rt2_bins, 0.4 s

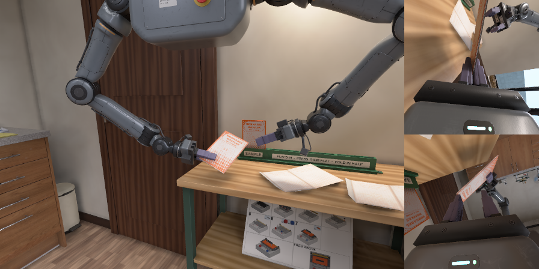R 180 -194 954, 7 92 -38, -98 13 12, 44. L 125 -17 892, 5 -98 -21, -54 -20 82, 7. Base. Camera -692 -223 1164, 94 28 -21, 28 -96 -3

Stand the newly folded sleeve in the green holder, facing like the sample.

0 157 106 136 175 160 128 135 153 118 138 156 101 84 255 128 128 128
